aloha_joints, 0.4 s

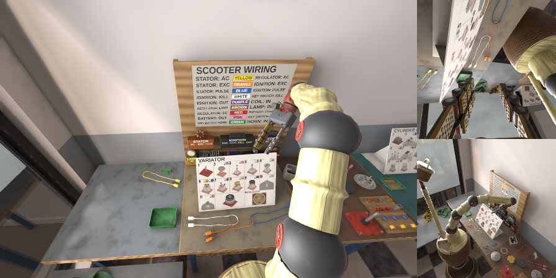R joints 35 23 17 66 21 113 47, 500 -213 370, -32 62 -71, -95 -25 21, 44. Torso joints 213. Base. Camera 59 164 864, 73 -20 -65, -27 -96 0
[0.607, 0.405, 0.289, 1.153, 0.368, 1.977, 0.815, 0.34, 0.213, 0.000, 0.000, 0.000]

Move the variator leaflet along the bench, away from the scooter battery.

[0.603, 0.466, 0.320, 1.175, 0.641, 1.863, 1.057, 0.34, 0.212, 0.000, 0.000, 0.000]
